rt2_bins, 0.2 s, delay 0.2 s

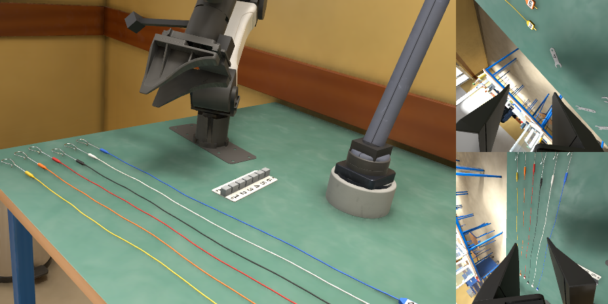R 236 -243 129, 52 25 -82, -70 -43 -57, 51. L 298 316 114, 71 -18 -68, -31 79 -54, 75. Camera 596 318 319, -64 -67 -38, -75 65 12

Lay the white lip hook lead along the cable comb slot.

0 127 136 123 146 144 117 112 128 128 128 128 128 128 0
